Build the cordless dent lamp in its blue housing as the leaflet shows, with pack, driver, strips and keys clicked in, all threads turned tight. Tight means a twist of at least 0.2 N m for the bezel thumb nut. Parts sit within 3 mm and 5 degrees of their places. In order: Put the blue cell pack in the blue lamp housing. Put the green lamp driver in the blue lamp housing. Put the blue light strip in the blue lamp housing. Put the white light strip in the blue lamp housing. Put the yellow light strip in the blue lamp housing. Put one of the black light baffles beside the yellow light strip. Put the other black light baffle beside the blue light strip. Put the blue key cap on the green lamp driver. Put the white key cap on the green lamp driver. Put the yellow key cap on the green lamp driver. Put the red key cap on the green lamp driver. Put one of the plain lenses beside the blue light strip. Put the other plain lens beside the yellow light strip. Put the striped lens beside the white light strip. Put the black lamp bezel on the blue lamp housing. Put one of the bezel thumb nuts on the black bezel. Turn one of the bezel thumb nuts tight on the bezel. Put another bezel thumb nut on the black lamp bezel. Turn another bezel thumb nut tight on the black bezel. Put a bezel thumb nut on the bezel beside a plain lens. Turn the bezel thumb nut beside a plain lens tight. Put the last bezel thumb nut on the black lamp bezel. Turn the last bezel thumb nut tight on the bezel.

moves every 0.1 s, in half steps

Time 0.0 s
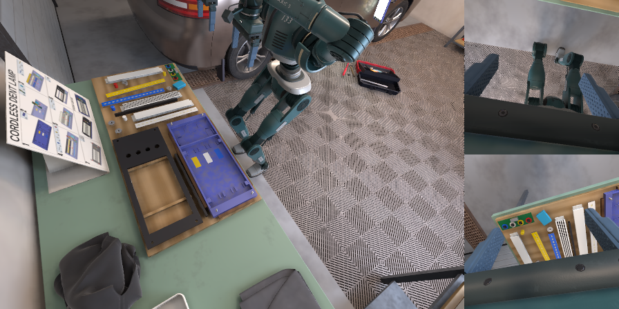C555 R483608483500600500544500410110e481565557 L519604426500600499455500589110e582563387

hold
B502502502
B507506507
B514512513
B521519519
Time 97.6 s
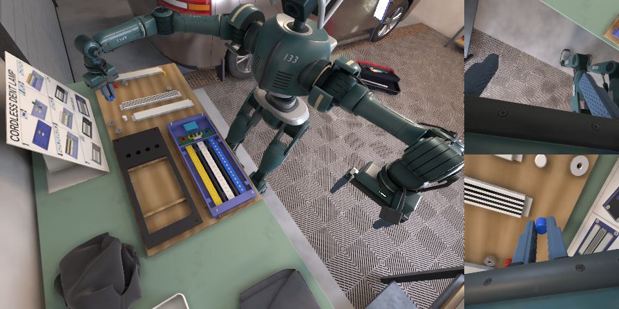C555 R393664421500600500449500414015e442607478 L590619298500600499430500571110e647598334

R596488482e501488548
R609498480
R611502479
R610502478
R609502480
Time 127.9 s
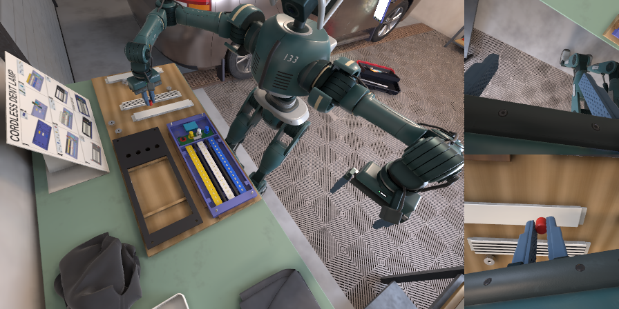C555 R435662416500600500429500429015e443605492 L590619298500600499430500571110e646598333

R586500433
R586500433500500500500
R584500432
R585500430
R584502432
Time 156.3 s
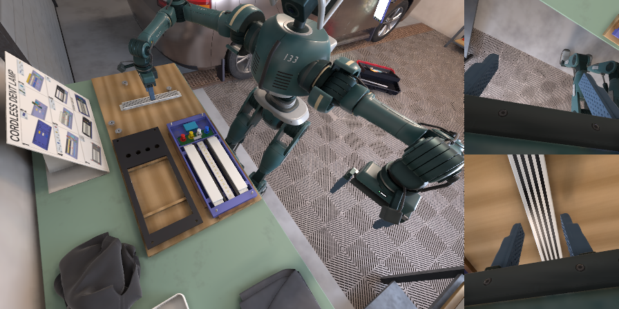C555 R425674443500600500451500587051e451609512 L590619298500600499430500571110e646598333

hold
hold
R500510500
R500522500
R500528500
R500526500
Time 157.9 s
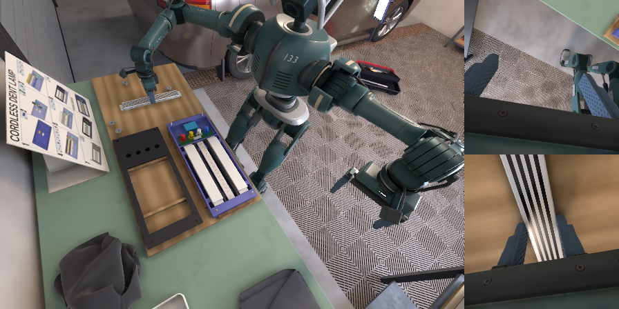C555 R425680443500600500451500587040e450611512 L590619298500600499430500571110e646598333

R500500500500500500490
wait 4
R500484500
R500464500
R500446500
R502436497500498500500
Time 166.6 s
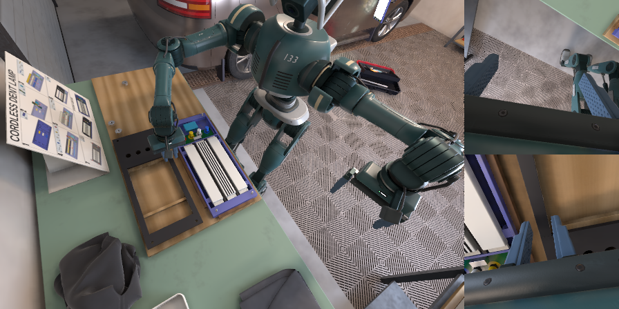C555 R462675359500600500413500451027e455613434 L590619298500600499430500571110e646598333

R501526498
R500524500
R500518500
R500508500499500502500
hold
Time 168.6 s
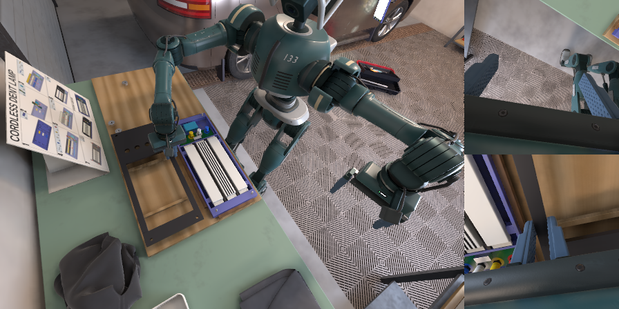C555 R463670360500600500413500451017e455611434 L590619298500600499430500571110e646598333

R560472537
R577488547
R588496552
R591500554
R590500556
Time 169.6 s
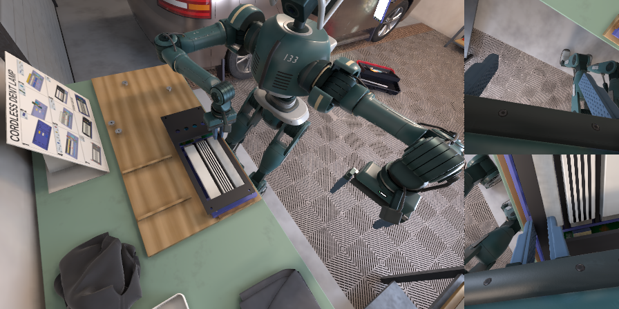C555 R506667385500600500413500451017e453613438 L590619298500600499430500571110e646598333

R521524511500498500500
R505518503
R500508500
R498500499
hold
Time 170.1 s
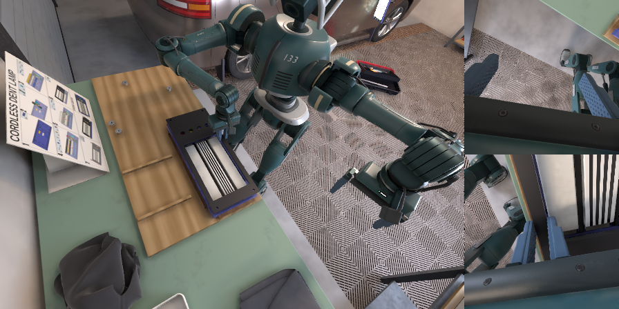C555 R509671386501600500413501450017e453615437 L590619298500600499430500571110e646598333

hold
R498500499497500505500
R499502497
R501502498495500504500
R501504498
R500504500499500502500
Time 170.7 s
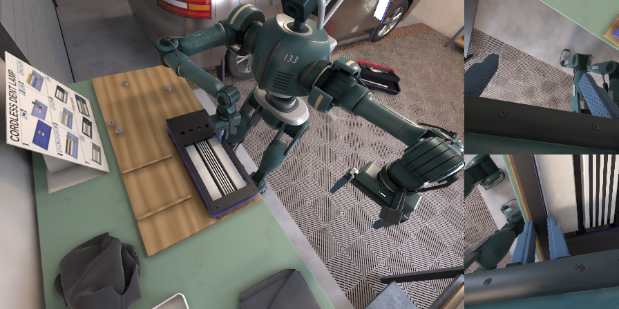C555 R509672386499600498413498451017e453615437 L590619298500600499430500571110e646598333

R498506499
R500506500500500500500
R500506500501500498500
R500504500501500498500
R498504499501502498500
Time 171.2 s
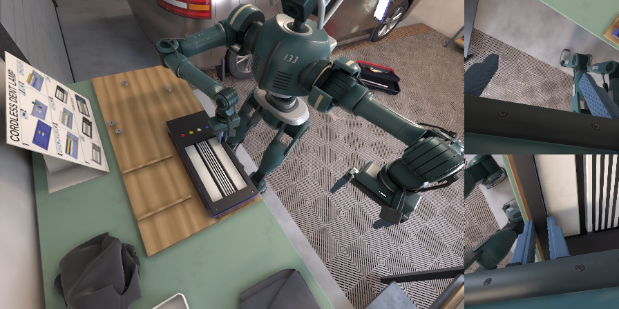C555 R509674386501600499413501450017e453617438 L590619298500600499430500571110e646598333

hold
R500500500500500500500
hold
hold
hold
R500492500
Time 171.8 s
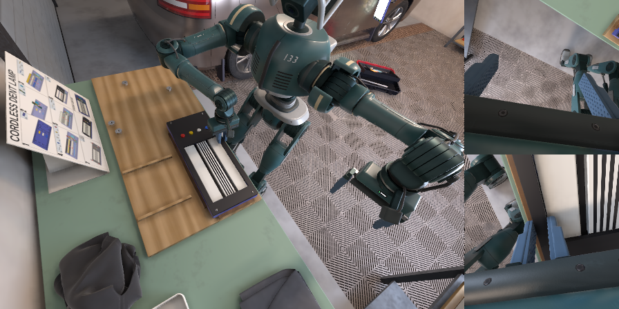C555 R509675386503600500413502451017e453617438 L590619298500600499430500571110e646598333

R500484500
R500478500
R500476500
R500480500497500505500
R498486499495500509500
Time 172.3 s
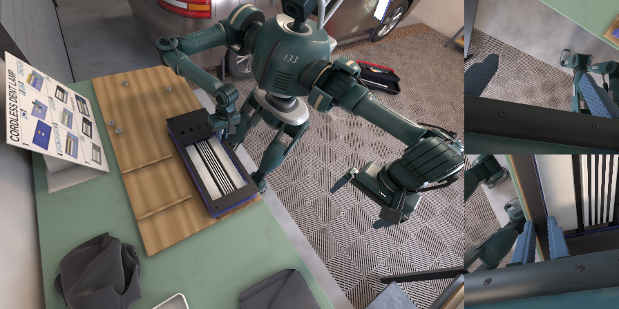C555 R509670386501600499413500451017e453615438 L590619298500600499430500571110e646598333

hold
R500498500
R500500500
R500500500
hold
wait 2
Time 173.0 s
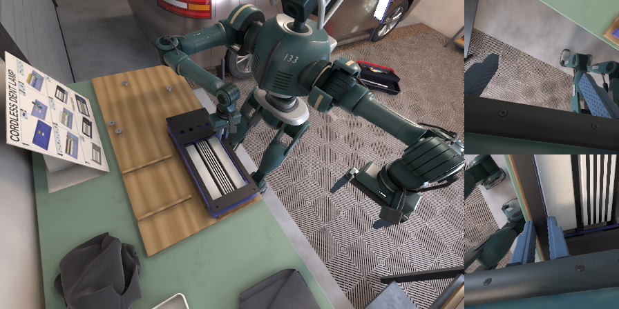C555 R509670386499600498413499451017e453614437 L590619298500600499430500571110e646598333

R500504500501500503500
R500510500503500502500
R500510500
R500506500
R500504500
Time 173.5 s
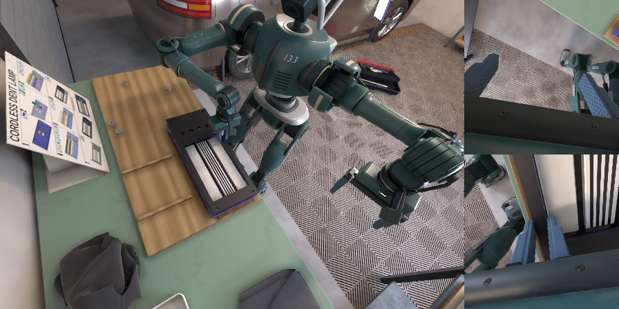C555 R509672386499600500413500451017e454615437 L590619298500600499430500571110e646598333

R498504499
hold
R497500498
R497500501
R500498504499498502500
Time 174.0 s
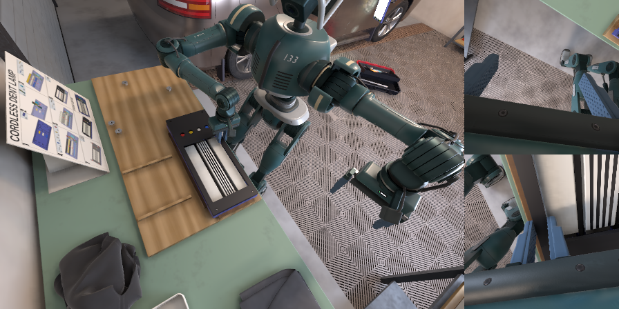C555 R509673386499600500413500451017e454616437 L590619298500600499430500571110e646598333

R502498504499500502500
R503498499
R502498497
R500498496
hold
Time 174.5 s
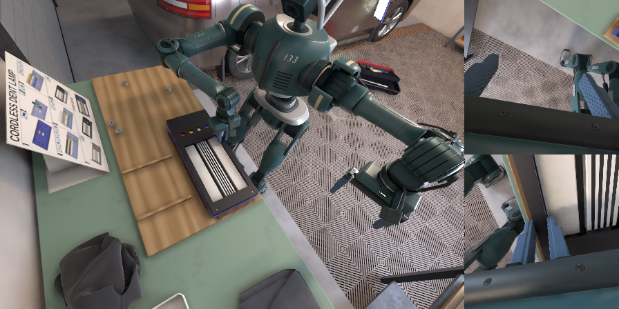C555 R509673386499600500413500451017e454616437 L590619298500600499430500571110e646598333

R499498502
R499500502500500500500
R499502502501500498500
R498504499501500498500
R500504500501500498500
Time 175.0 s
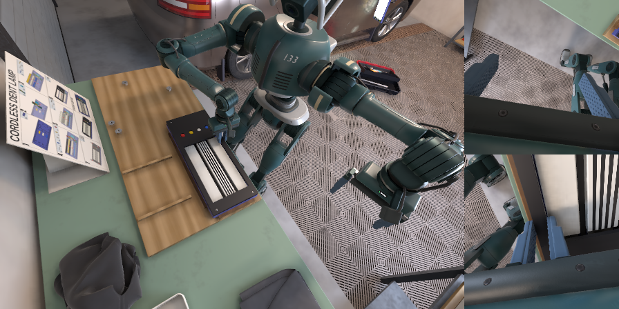C555 R509674386501600501413502450017e454617437 L590619298500600499430500571110e646598333

R500502500
R500500500
hold
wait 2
R500500500501500498510
R500500500501500498509
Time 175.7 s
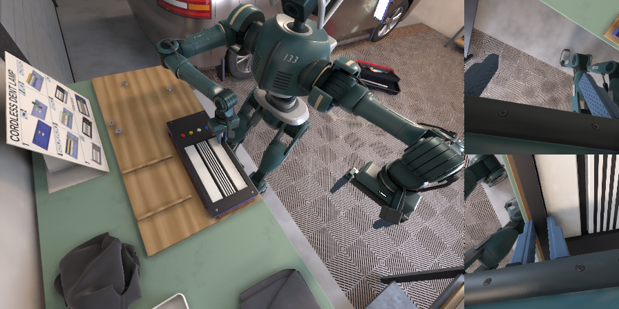C555 R509675386502600501413503450017e454617438 L590619298500600499430500571110e646598333

hold
hold
hold
hold
R500486500
R499468502
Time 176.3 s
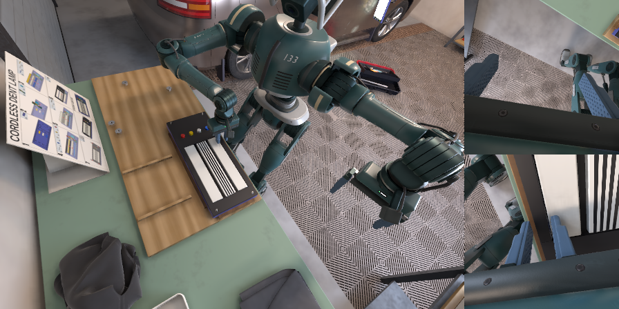C555 R509674386503600502413503451026e454617437 L590619298500600499430500571110e646598333

R494454506500498500500
R487450513500492500500
R470466533500482500500
R452486555500474500500
R439496568500468500500
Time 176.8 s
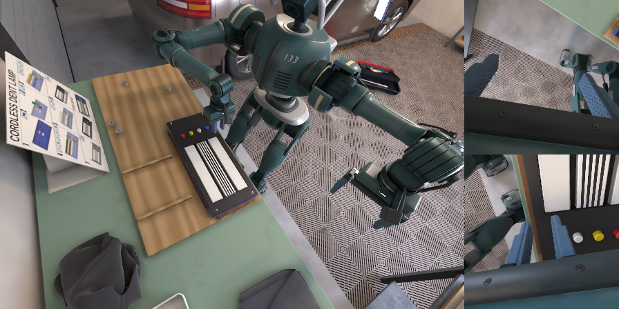C555 R503665393502600502420503441026e449612446 L590619297500600499430500571110e646598333

R434498572497464501503e465490598
R433500574497464501500e470488606
R434502577500464500500e478492611
R434500577502464501500e488494610
R433498574500462500500e497492616
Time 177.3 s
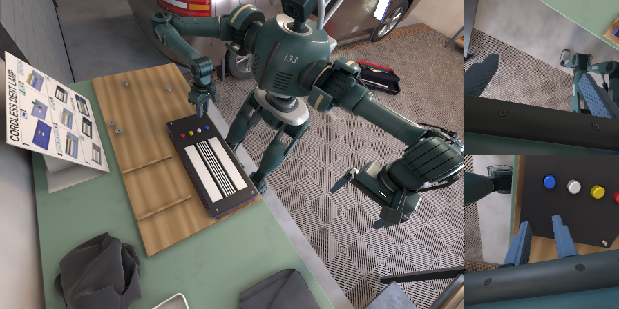C555 R485664414501600501444501417029e442609475 L590619298500600499430500571110e646597334

R433502574500462500500e507492615
R433500574500464500503
R433500574502464501500
R432500576502462501500
R432500576499462502500
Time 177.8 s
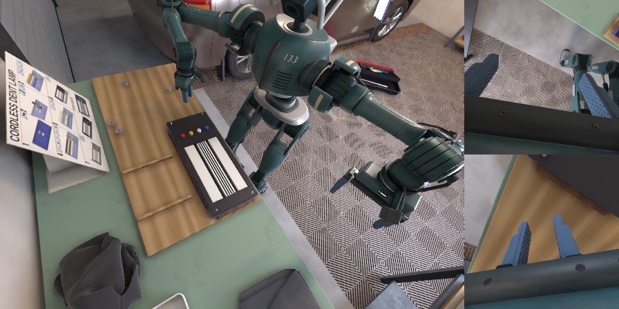C555 R469664432501600501472501404032e448608506 L590619298500600499430500571110e646598334

R435500575499464502500
R435500575500464500500
R433500574500462500503
R433500574501462503500
R437504572501464503500
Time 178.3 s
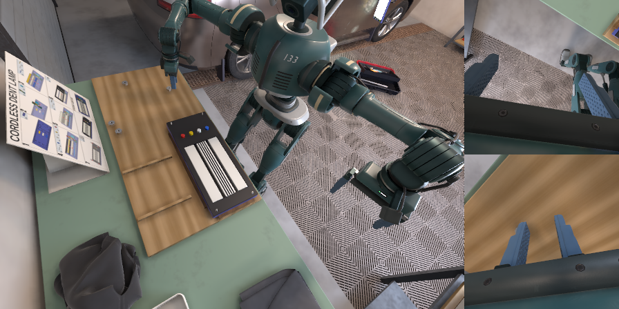C555 R450664455500600500509500400035e462605529 L590619298500600499430500571110e646598334

R448518557500472500500
R463534541500480500500
R480540521502488501500
R493536507
R500522500
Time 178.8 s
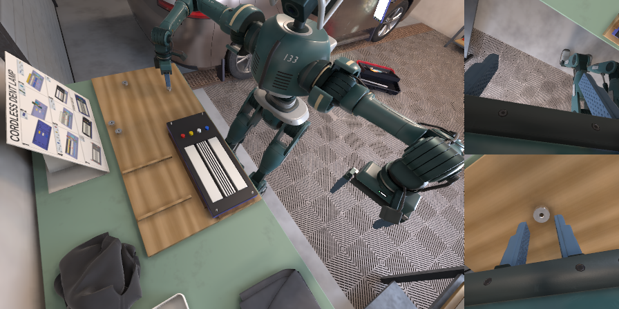C555 R441671464500600500526500403035e466604534 L590619298500600499430500571110e646598334

R500508500
R500502500
hold
hold
hold
R500508500
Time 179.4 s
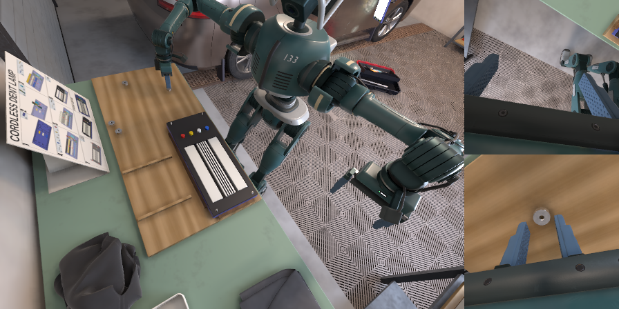C555 R441673464500600500525500403035e466605533 L590619298500600499430500571110e646598334

R500516500
R500524500
R500526500
R500524500
R500520500
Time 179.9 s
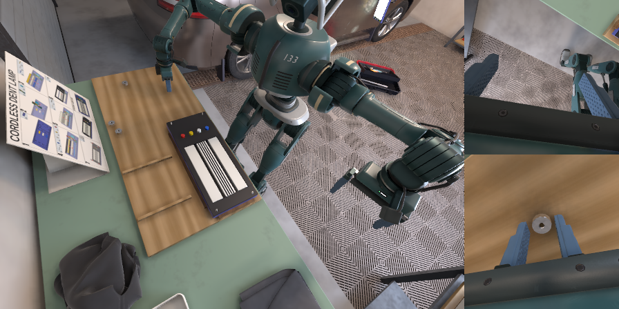C555 R441679464500600500525500403035e465605532 L590619298500600499430500571110e646598334

R500514500
R500506500
R500502500
R500500500500500500465
hold
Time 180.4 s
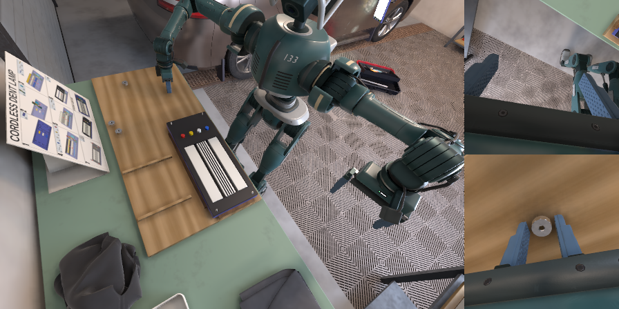C555 R441681464500600500525500403031e465605532 L590619298500600499430500571110e646598334

hold
hold
hold
hold
R500484500
R500466500
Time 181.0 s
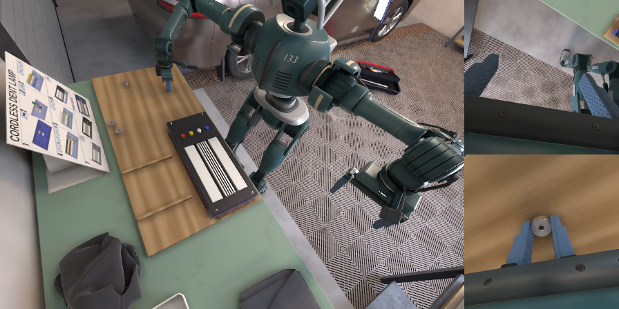C555 R441680464500600500525500403025e465605532 L590619298500600499430500571110e646598334

R500450500
R501438498
R505432496500496500500
R512436488500488500500
R527456475500470500500
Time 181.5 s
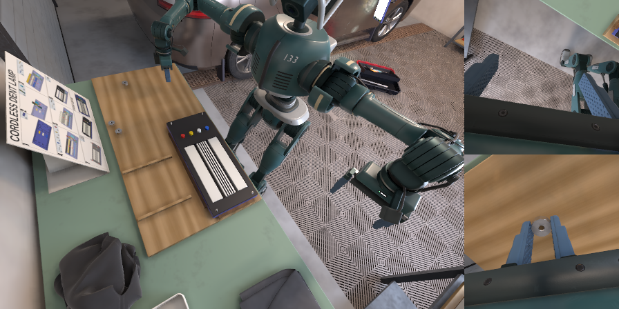C555 R442665463499600500528500404025e467604534 L590619298500600499430500571110e646598334

R544478459501452498500
R562492442501434498500
R574498430500422500500
R580500427500416500500e448504433 Le499500502
R581502425500414500500
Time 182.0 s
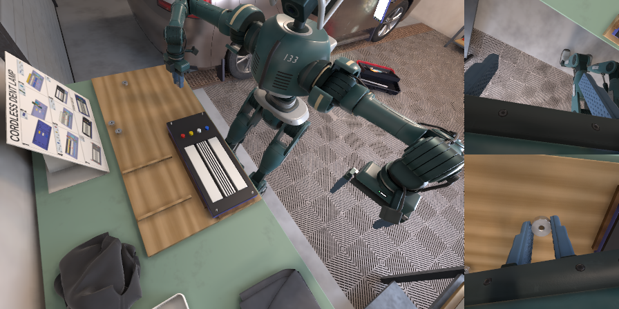C555 R457661449499600500574501433025e456606522 L590619298500600499430500571110e646598334

R579500424498414499500
R581502425499416497500
R579500429501418498500
R572500432500422500500
R560504445498436499500e483502402
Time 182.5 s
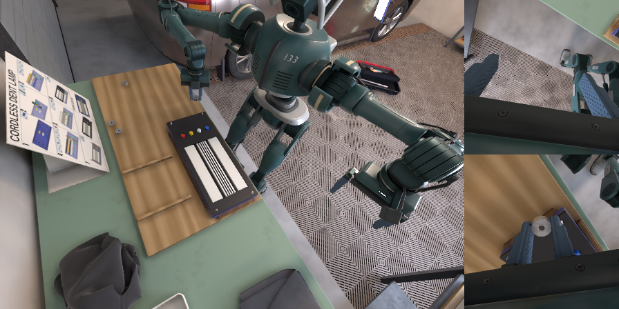C555 R480661427499600500599500514025e444608493 L590619298500600499430500571110e646598334

R544508459498454499500e490500428
R524518477500474500500
R511526490500488500500
R504520498
R500510500
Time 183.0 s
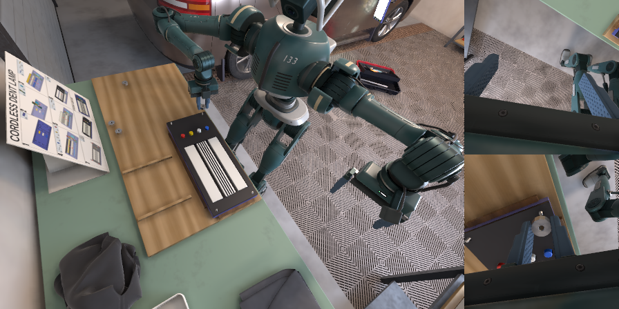C555 R486665421500600500593500537025e442609482 L590619298500600499430500571110e646598333

hold
hold
hold
R498506499
R498514499
R498520499
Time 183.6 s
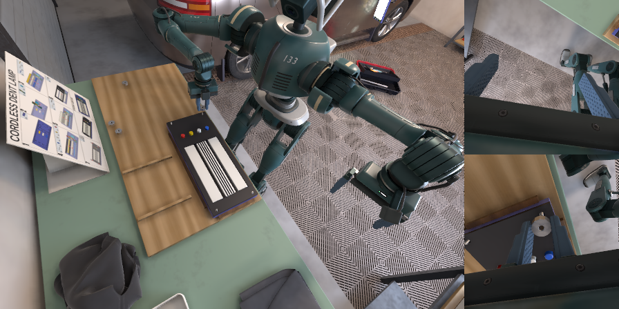C555 R486667421500600500593500536025e442610482 L590619298500600499430500571110e646598333

R500524500
R500522500
R500516500
R500510500
R500506500
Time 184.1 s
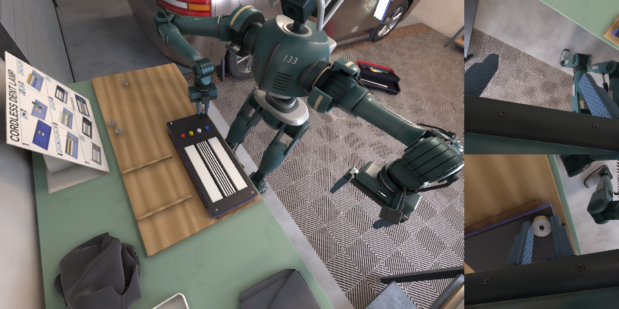C555 R486672421500600500593500536025e442613482 L590619298500600499430500571110e646598333

R500506500
R500508500500508500500
R498506499500548500500
R498504499500594500500
R498504499500614500500
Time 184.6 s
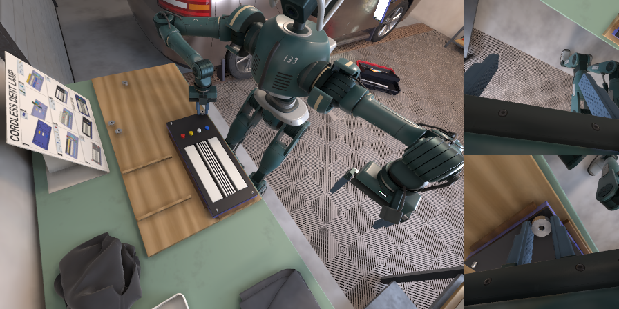C555 R486673421500600500599500513025e443614482 L590619298500600499430500571110e646598333

R498504499500618500500
R500504500500620500500e500508504
R500504500498620499500
R500504500498620499500
R500504500500620500500
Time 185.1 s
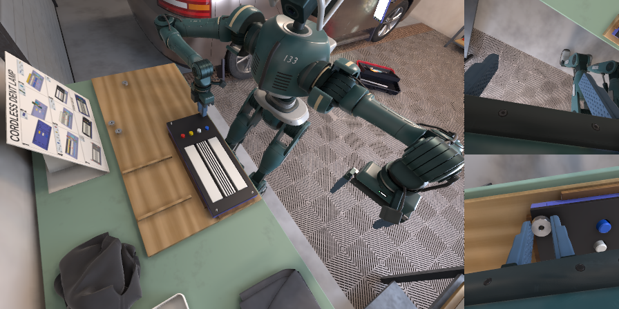C555 R486673421500600500548500412025e443617483 L590619298500600499430500571110e646598333

R500504500500620500500e500508504
R500504500498620499500
R500504500498620499500
R500504500500620500500
R500504500499618502500e500504500
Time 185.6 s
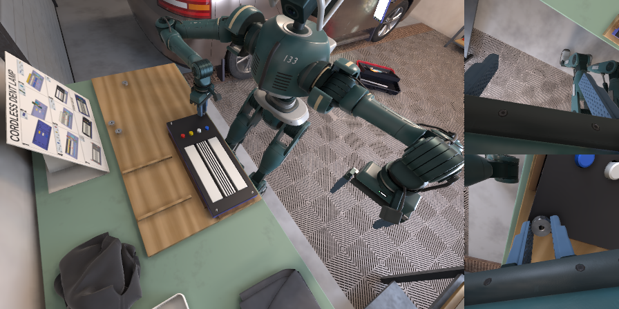C555 R486673422501600500443500418025e443619484 L590619298500600499430500571110e646598333

R500504500499618502500
R501504498500620500500
R501504498500620500500
R501504498499620502500
R501504498499620502500
